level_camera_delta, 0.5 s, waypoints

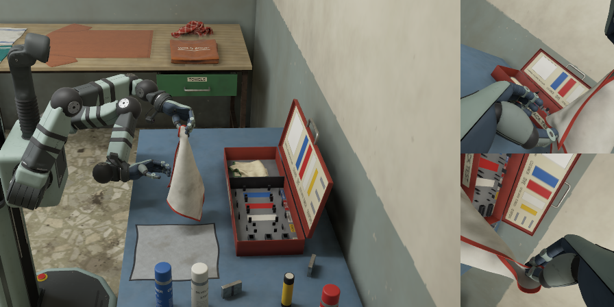R -111 804 1448, 23 38 -90, 97 0 25, 0, tips 12 37 104, 19 42 105, 4 38 105, -10 38 102. L -194 983 1495, 84 -1 -54, -54 0 -84, 40, tips 13 -13 104, 18 -66 105, 4 -65 105, -10 -66 102. Base. Camera 1132, 1 52 86, 100 -3 0

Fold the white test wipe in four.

R500500501500500501500t504522489i497484492m500493496r500501500 L501500496500496500501t500500501i500500500r500499500 B500500500
